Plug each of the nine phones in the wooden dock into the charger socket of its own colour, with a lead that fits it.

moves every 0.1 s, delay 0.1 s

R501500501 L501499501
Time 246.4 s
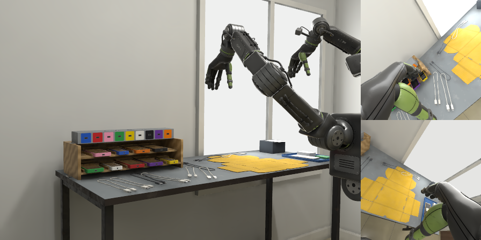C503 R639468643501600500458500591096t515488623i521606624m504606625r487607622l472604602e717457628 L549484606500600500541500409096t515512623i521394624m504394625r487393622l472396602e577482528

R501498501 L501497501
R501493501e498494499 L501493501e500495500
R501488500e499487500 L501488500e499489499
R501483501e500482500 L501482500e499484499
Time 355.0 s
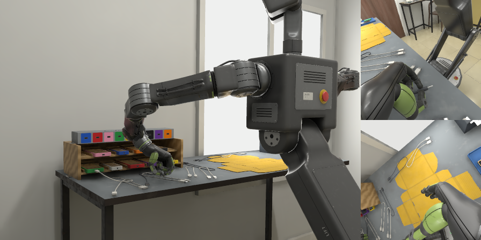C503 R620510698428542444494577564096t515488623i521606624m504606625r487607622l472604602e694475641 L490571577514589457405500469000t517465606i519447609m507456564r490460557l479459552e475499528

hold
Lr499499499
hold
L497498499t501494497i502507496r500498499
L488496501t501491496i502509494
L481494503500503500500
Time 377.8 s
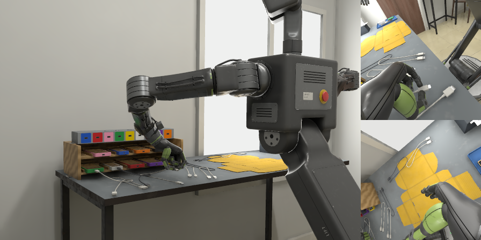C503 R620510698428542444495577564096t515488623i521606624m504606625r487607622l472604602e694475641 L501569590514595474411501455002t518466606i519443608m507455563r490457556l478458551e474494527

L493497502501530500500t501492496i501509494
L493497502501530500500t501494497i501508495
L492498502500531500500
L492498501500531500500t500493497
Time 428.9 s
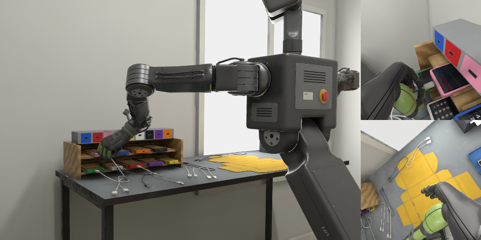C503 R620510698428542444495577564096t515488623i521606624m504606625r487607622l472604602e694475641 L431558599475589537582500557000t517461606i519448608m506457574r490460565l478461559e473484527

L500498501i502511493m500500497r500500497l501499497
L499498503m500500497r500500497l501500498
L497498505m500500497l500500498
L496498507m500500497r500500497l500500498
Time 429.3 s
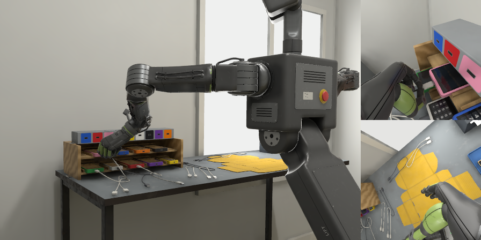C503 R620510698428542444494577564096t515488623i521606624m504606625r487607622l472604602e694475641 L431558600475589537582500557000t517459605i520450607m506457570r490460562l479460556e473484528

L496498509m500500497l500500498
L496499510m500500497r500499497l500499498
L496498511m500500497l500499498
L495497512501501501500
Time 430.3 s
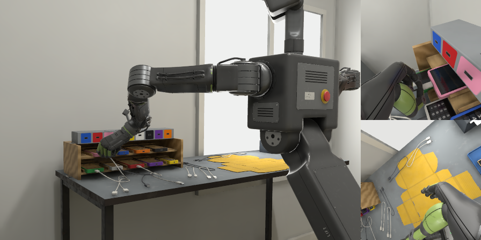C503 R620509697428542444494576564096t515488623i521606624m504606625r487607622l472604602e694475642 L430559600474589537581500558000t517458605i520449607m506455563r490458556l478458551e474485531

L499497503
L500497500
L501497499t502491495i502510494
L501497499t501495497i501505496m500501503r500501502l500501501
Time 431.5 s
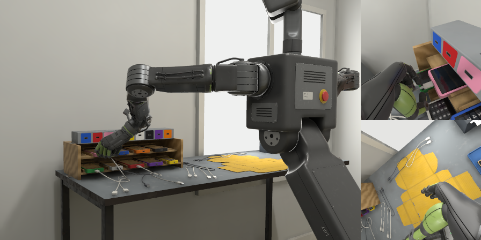C503 R620510698428542444495577564096t515488623i521606624m504606625r487607622l472604602e694475641 L430558600474589537582500557009t518470607i518436608m506456574r490459564l479461559e473485528

L503492494r500501501
Re499501501 L505490492r500501501e499492493
L506490491
L504494493r500500501
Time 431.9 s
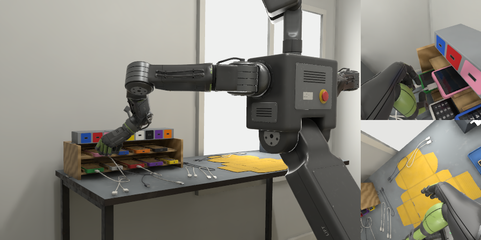C503 R620510698428542444494577564096t515488623i521606624m504606625r487607622l472604602e694475641 L432554597474589538582500557008t518469607i518436608m506456574r490460566l479461559e473482524

hold
hold
hold
L507497490
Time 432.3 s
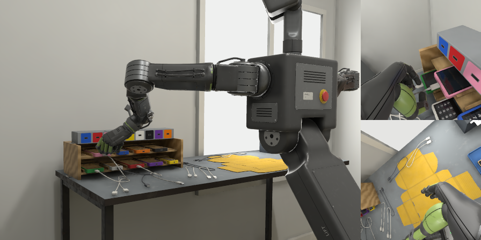C503 R620510698428542444495577564096t515488623i521606624m504606625r487607622l472604602e694475641 L433554597474589537582500557008t518469607i518436608m506456574r490460566l479461559e473482524

L514494480
L517490477500497500500
L519487482500492500500t499507500i499494500
L525489494500483500500t497518504i497483503
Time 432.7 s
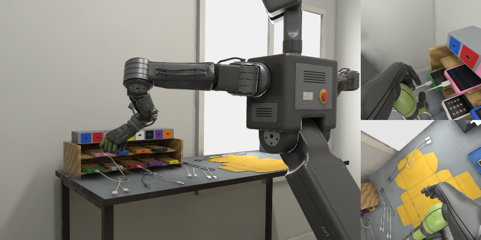C503 R620510698428542444494577564096t515488623i521606624m504606625r487607622l472604602e694475641 L439551589473589536580500560008t518469607i518436608m506456574r490460566l479461559e473481517

L530492506500474500500t497520512i497476515
L534499513500470500500t498520516i498483516
L536505515500469500500t500512512i500492510e509505555
L538508514500469500500t502505505i501497503e514501557
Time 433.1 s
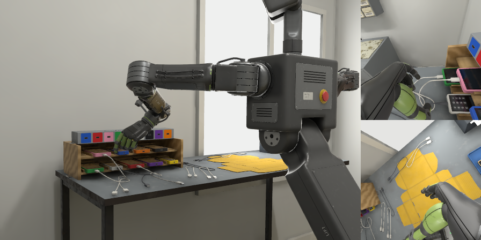C503 R619510698428542444495577564096t515488623i521606624m504606625r487607622l472604602e694475642 L453550592460589521547500589046t515495623i515411624m506456574r490460566l479461559e475482536

Re499497501 L537508513500469500500t500502502e518497554
L536508513501470500500t500501501e521496552
L536508513501470500500e523497547
L535509513500469500500e523506540
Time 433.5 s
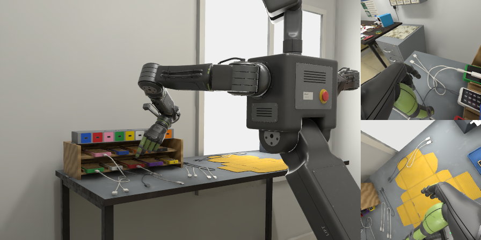C503 R620510698428542444494576564096t515488623i521606624m504606625r487607622l472604602e694474641 L468553597454589503507500600049t516497625i515409625m506456574r490460566l479461559e481480553

L535509513500469500500e522509535
L535509513501470499500e521511528
L535508513501470500500
L535509512501470500500
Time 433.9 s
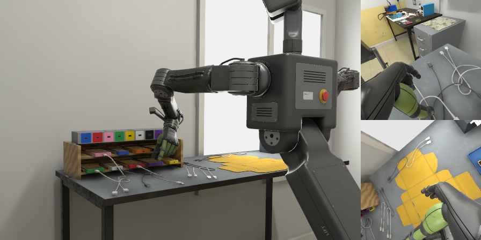C503 R620510698428542444495577564096t515488623i521606624m504606625r487607622l472604602e694474641 L484557603458589482461500592049t516497625i515409625m506456574r490460566l479461559e491484569

L534509512501470500500t499500500
L533509512501469500500
L534508512501469500500
L534508511501470500500
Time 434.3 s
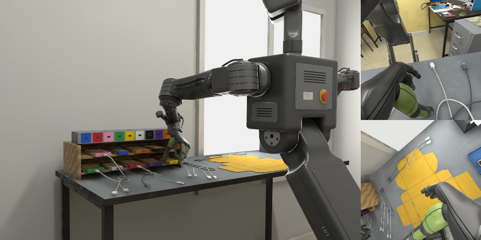C503 R620510698428542444495577564096t515488623i521606624m504606625r487607622l472604602e694474641 L499562608470589465423500564049t515497625i515409625m506456574r490460566l479461559e497492576

L533509511501470500500
L531509510501471499500
L527509509501474500500
L521510506501479500500
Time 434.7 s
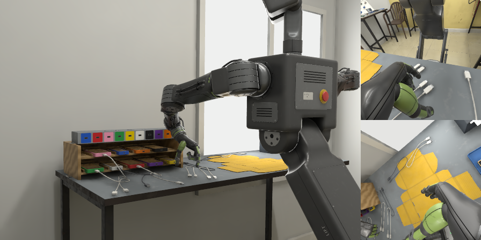C503 R620510698428542444495577564096t515488623i521606624m504606625r487607622l472604602e694474641 L514566614489589456403500524049t515497625i515409625m506456574r490460566l479461559e499497576

L514510503501483500500
L509509502501487500500
L506508501500491500500
L504504499500495499500
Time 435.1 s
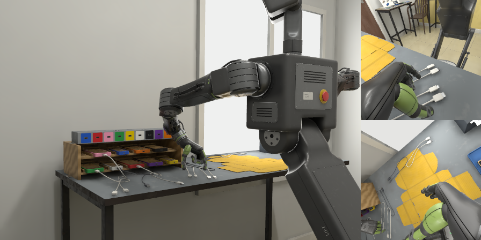C503 R620510698428542444495577564096t515488623i521606624m504606625r487607622l472604602e694474641 L521570616500589454400500499049t515497625i515409625m506456574r490460566l479461559e497501573

L501501499
hold
hold
L507496496501500497500
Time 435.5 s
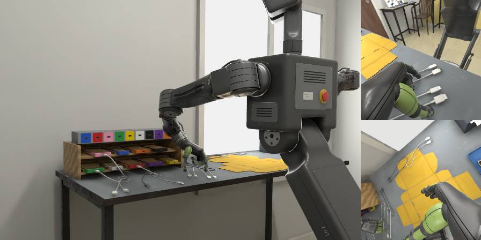C503 R620510698428542444495577564096t515488623i521606624m504606625r487607622l472604602e694474641 L521571616502589454400500497049t515497625i515409625m506456574r490460566l479461559e497502572

L515493494501499493500
L515496495500498492500
L512500496500498493500
L508505497
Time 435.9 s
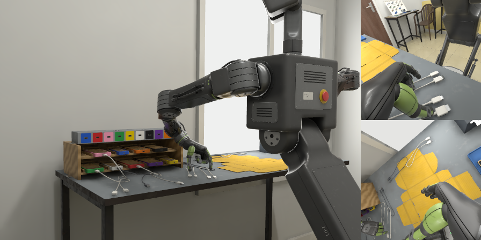C503 R620510698428542444494577564096t515488623i521606624m504606625r487607622l472604602e694474641 L527570615511589455401509495049t515497625i515409625m506456574r490460566l479461559e495503570

L503507498500500498500
L500507498
L499506498
L497503498
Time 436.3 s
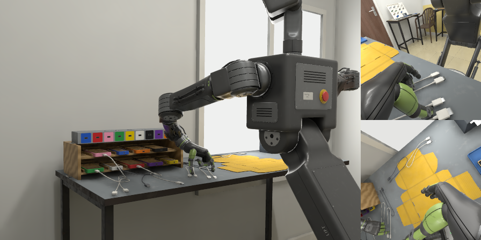C503 R620510698428542444495577564096t515488623i521606624m504606625r487607622l472604602e694474641 L529573614513588455401513495049t515497625i515409625m506456574r490460566l479461559e496506570

L494501498
L490501497
L489501496
L489500493t499504499
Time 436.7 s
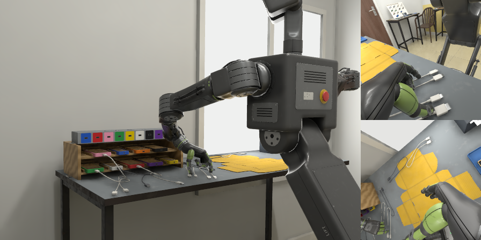C503 R620510698428542444494577564096t515488623i521606624m504606625r487607622l472604602e694474641 L526573614513588455401512495046t516494625i515409625m506456574r490460566l479461559e496506570

L490500490
L492500489t499505499
L494500490t500501498i500504496
L497496493t501493493i500513482
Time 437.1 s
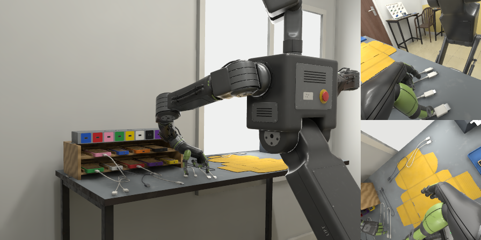C503 R620510698428542444495577564096t515488623i521606624m504606625r487607622l472604602e694474641 L522573610513588455401512495048t515496624i515411624m506456574r490460566l479461559e493505567

L500492497500500500500t501488484i501512483
L501491500500500502500t500490485i501509489
L500494502500500504500t500491489i501509497
L498501505500500507500t501490496i501510500
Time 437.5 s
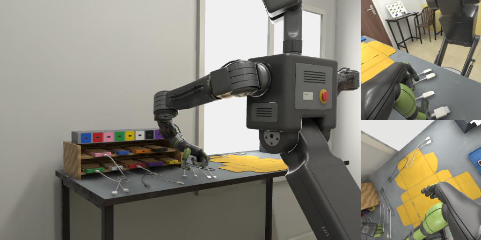C503 R620510698428542444494577564096t515488623i521606624m504606625r487607622l472604602e694474641 L522571610511589455401510495029t516484609i516425608m506456574r490460566l479461559e492504566

L497506506500500509500t502489499i501505500
L498505503500500507500t500496500i500501500
Lt500501499i501503498m500500499r500500499
Lt499503500i500502500m500500501r499500500
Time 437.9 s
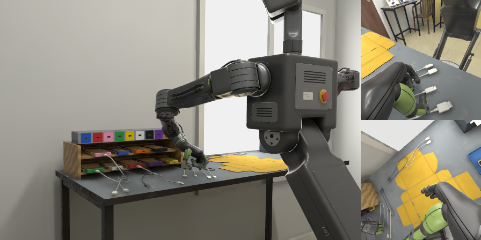C503 R620510698428542444495577564096t515488623i521606624m504606625r487607622l472604602e694474641 L521573613502589454400500495016t517475607i517432608m506456574r490460566l479461559e494502569

Lt500498500r499500500
Lm500500501r500500501
Lt500499500i500501500r501500500
Lt501496499i501506498m500500498r500500498l500500499
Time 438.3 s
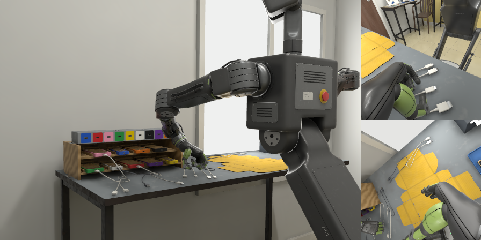C503 R620510698428542444495577564096t515488623i521606624m504606625r487607622l472604602e694474641 L521573613502589455400500495014t517474606i517433608m506456575r490460566l479461559e493502569

Lt501498500i500501500m500500499r500500499l500500501
Lt501496499i501503499m500500499l500499500
Lt500500501i499497501m500500501r500500501l500500501
Lt500501500
hold
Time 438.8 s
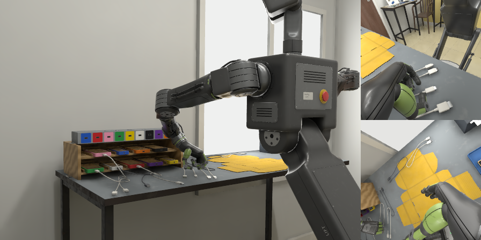C503 R620510698428542444495577564096t515488623i521606624m504606625r487607622l472604602e694474641 L521573613502589455400500495009t518471606i518436607m506456573r490460565l478461559e493502569

Lt499506500i499494500
Lt498516505i498483506
Lt498518513i498478517
Lt499518516i499485515
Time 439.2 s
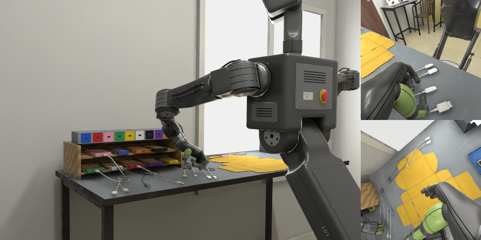C503 R620510698428542444495577564096t515488623i521606624m504606625r487607622l472604602e694474641 L521573613502589455400500495021t517478608i516427610m506456574r490460566l478461560e493502569

Lt501510512i500493508
Lt501506506i500498502
Lt500502502
hold
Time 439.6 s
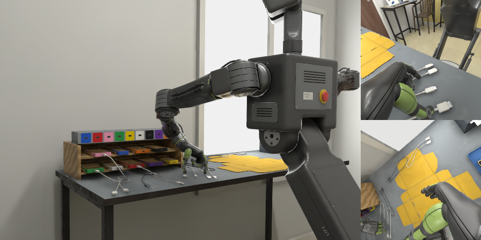C503 R620510698428542444495577564096t515488623i521606624m504606625r487607622l472604602e694474641 L521573613502589455400500495048t516496624i515410625m506456574r490460566l478461560e493502569

Lt499500500
hold
hold
L507494496500500496500
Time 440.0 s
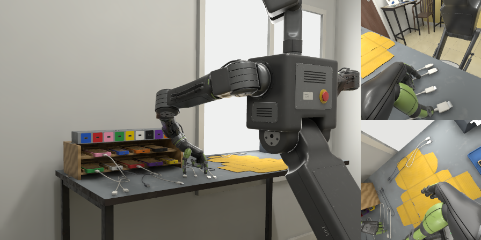C503 R620510698428542444495577564096t515488623i521606624m504606625r487607622l472604602e694474641 L521573613502589455400500495049t515496625i515410625m506456574r490460566l478461560e493502569

L514490493500500493500
L515492492501500492500
L513496493501500493500e498502498
L508502495500500495500
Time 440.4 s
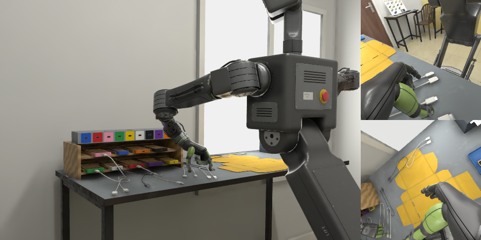C503 R620510698428542444494577564096t515488623i521606624m504606625r487607622l472604602e694474641 L527570610511589455401509495049t515496625i515410625m506456574r490460566l478461560e492502566

L503506498
L501507499
L499506499
L496503498
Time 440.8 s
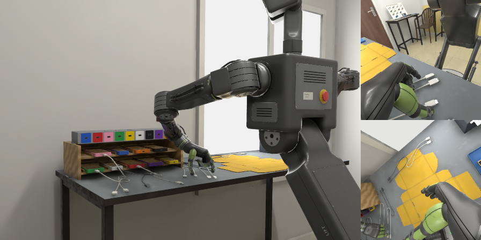C503 R620510698428542444495577564096t515488623i521606624m504606625r487607622l472604602e694474641 L528573610513588455401512495049t515496625i515410625m506456574r490460566l478461560e493504567

L493500498
L488500498
L485500498
L484500498t499501499
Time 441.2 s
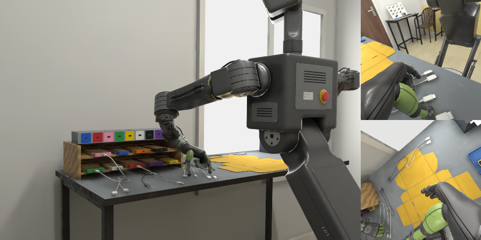C503 R620510698428542444495577564096t515488623i521606624m504606625r487607622l472604602e694474641 L525573610513588455401512495048t516496625i515410625m506456574r490460566l478461560e493504567

L484499497
L485499498t498503499
L486499498
L488499498t500501500
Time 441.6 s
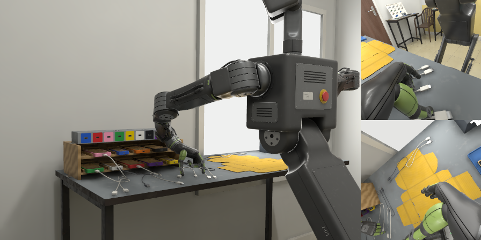C503 R620510698428542444495577564096t515488623i521606624m504606625r487607622l472604602e694474641 L518573609513588455401512495049t515497624i515410625m506456574r490460566l478461560e492505566

L489499498t500499499i500503496
L494495498t502492493i501512482
L500491499t501488484i501511483
L504491500500500502500t501490485i501509488
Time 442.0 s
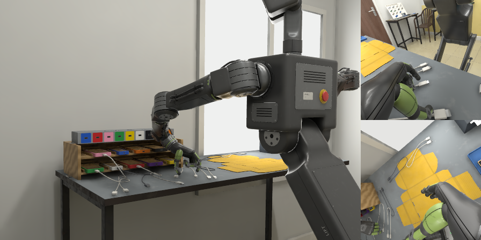C503 R620510698428542444495577564096t515488623i521606624m504606625r487607622l472604602e694474641 L514571609513588455401512495034t516488617i516422611m506456574r490460566l478461560e492504566

L507494501500500503500t500491489i501510497
L510498502500500504500t501490496i501511500
L512503504500500506500t501494499i501505500
L513505505500500506500t501494500i501504500
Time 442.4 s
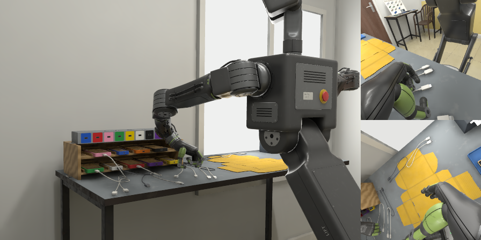C503 R620510698428542444494577564096t515488623i521606624m504606625r487607622l472604602e694474641 L518571611507589455400506495018t517477607i517432608m506456574r490460566l478461560e492502567

L512504504500500506500t499503500i500502499
L507502501t500500499i501505498m500500498r500500498l501500498
Lt500498500i500501500m499500500r500500501l501500500
Lm500500501r500500501
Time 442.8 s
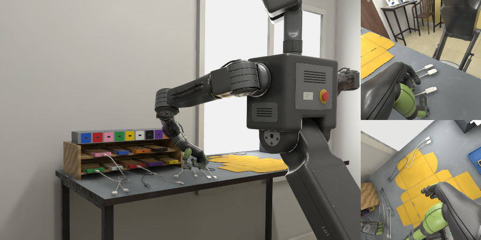C503 R620510698428542444495577564096t515488623i521606624m504606625r487607622l472604602e694474641 L521572612502589455400500495016t517477606i518435607m506456573r490460565l479461559e493501569

Lt500496500m500500501r500500501
L500499499t500497499i500503499m500500499r500500499l500500499
Lt501498500i500499500m500499500r500500499l500499500
Li500499500m500500501r500500501l500499500
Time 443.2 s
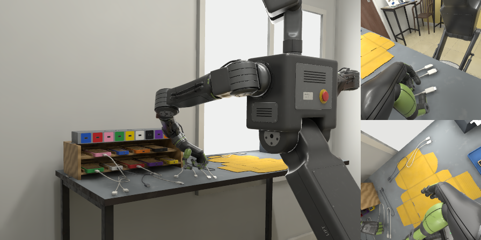C503 R620510698428542444495577564096t515488623i521606624m504606625r487607622l472604602e694474641 L521572612502589455400500495011t517472606i518436607m506457573r490460566l479461559e493501569

Lm500500501r500500501l500500501
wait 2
L500501496506501501500
L500502493511501501500
L500502491514501500500
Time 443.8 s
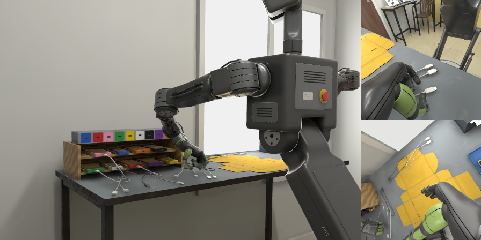C503 R620510698428542444494577564096t515488623i521606624m504606625r487607622l472604602e694474641 L521573612501592460400500496012t518472607i518434607m506456574r490460566l479461560e490500565

L500504490514501500500
L501506491513501500500
L501507493511501500500
L500508496507500500500
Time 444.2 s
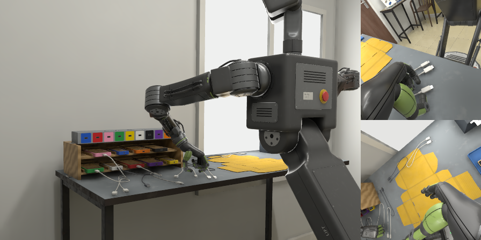C503 R620510698428542444494577564096t515488623i521606624m504606625r487607622l472604602e694474641 L522576609500598479400500498012t518472607i518434607m506456574r490460566l479461560e483500555

L500508498
L500507499
L500506499
hold
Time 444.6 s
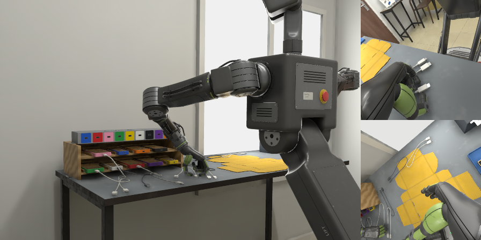C503 R620510698428542444494577564096t515488623i521606624m504606625r487607622l472604602e694474641 L522579609500599483400500497012t518472606i518434607m506456574r490460566l479461560e483501554

Lt499501500
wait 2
Li499499501
L500501498t499496501i500504501
hold
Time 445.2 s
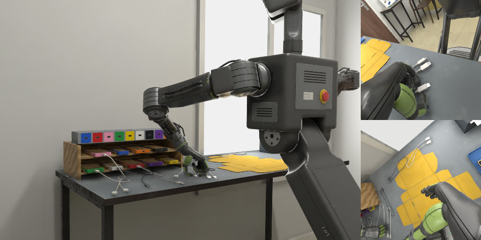C503 R620510698428542444494577564096t515488623i521606624m504606625r487607622l472604602e694474641 L522579609500599483400500497012t518472606i518435607m506456574r490460566l479461560e484501554

hold
Lt500497500i501505500
Lt500497500i501505500
Lt500497500
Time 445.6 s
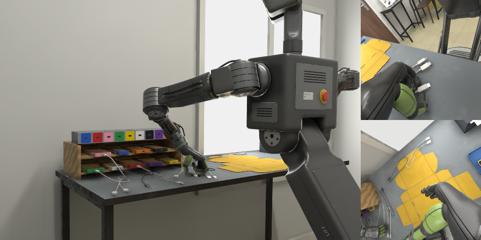C503 R620510698428542444495577564096t515488623i521606624m504606625r487607622l472604602e694474641 L522579609500599483400500497005t518469606i519440608m506457574r490460566l479461560e483501554

L500501498t500502500i500505500
hold
Li500505500
Li501505500
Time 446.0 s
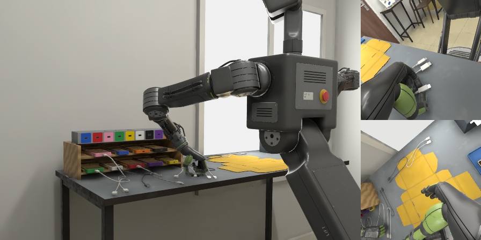C503 R620510698428542444494577564096t515488623i521606624m504606625r487607622l472604602e694474641 L522579609500599483400500497005t518470606i519444608m506457574r490460566l479461560e484501554

Li500502500
Lt500496499i500502499m500500499r500500499l500500499
Lt501491497i501505496m500500497r500500497l501500497
Lt501489495i502508494
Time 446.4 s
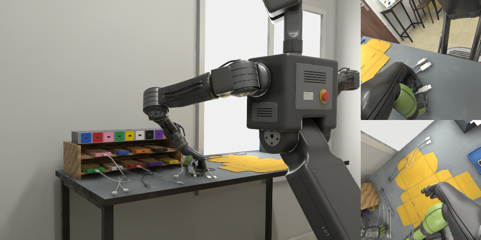C503 R620510698428542444495577564096t515488623i521606624m504606625r487607622l472604602e694474641 L522579609500599483400500497003t518468606i519445608m506456573r490460565l479461559e484501554

Li502510494m500500497r500500497l501499497
L500497498i502510494m500500497r500500497l501500497
L500493498m500500497r500500497
L500489499t500495496i501510494m500500497r500500497l500500498
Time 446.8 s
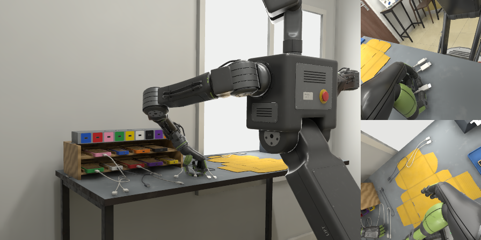C503 R620510698428542444495577564096t515488623i521606624m504606625r487607622l472604602e694474641 L522578609500599483400500497001t519466606i521444608m506456570r490460562l479461556e483501554

L500487499t499498498i497507496m500500497r500500497l500500498
L499485499t500500499i497506497m500500497l500500498
L499484499m500500497r500499498l500499498
L500489499i501506497m500500497r500499498
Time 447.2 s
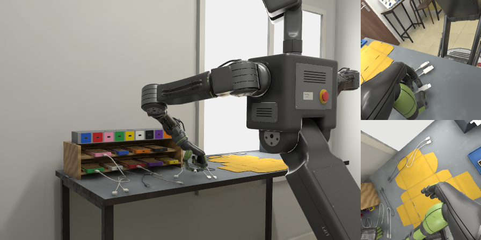C503 R620510698428542444494577564096t515488623i521606624m504606625r487607622l472604602e694474641 L522573609500599483400500497002t518467606i519444608m506456566r490460559l479460553e482498553

L500496499t500498498m500499498l500499499
hold
Li500505497m500499499r499499499l500499499
hold
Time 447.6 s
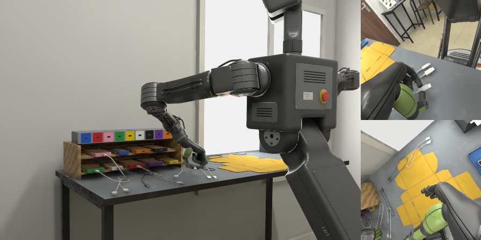C503 R620510698428542444495577564096t515488623i521606624m504606625r487607622l472604602e694474641 L522571609500599483400500497003t519467606i519445608m506456563r490459557l478459552e482497553

hold
Lr500498499
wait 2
L493497499500501500500t499496498i501507496
L483494499500502500500
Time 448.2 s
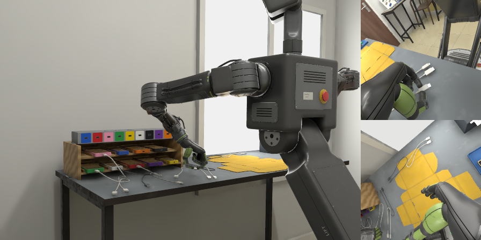C503 R620510698428542444495577564096t515488623i521606624m504606625r487607622l472604602e694474641 L522571609500599483400500497003t519468606i519445608m506455563r490457556l478458551e482497553

L481494500500507500500
L488496500499514500500t500496497i502507495
L493497499499521500500t500495496i502508494
L493498499499526500500t500496497i502508495
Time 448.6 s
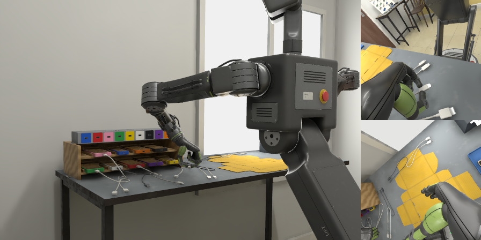C503 R620510698428542444495577564096t515488623i521606624m504606625r487607622l472604602e694474641 L515569609498598482401500513002t519467607i519444608m506455563r490457556l478458551e484496557

L492498500499529500500t499496497
L491498499499531500500i501509495
L491497499499531501500i501508495
L491497499500530501500
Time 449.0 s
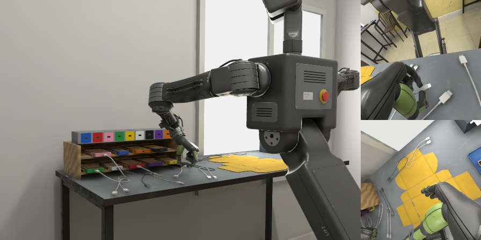C503 R620510698428542444495577564096t515488623i521606624m504606625r487607622l472604602e694474641 L511569609491598484413500550002t519467606i519444608m506455563r490457556l478458551e489496564

L492498499499530500500t499495496i501510494
L492498498499530500500t499497497i500508495
L491498499499530500500i502508495e509490511
L491498499499530500500e508490511
